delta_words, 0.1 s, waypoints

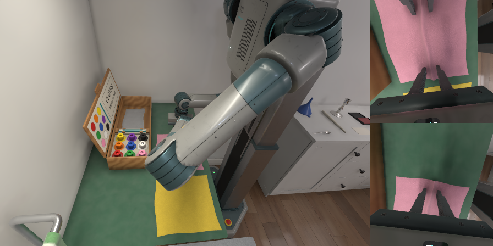R 48 753 744, 0 100 0, 100 0 9, 34. L 64 753 569, 0 100 0, 100 0 9, 34. Camera 1546, 8 65 76, 99 -12 0

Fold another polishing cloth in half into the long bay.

R right 1 down 2 tipaway 0 close 5 L down 2 near 1 tipaway 0 close 5
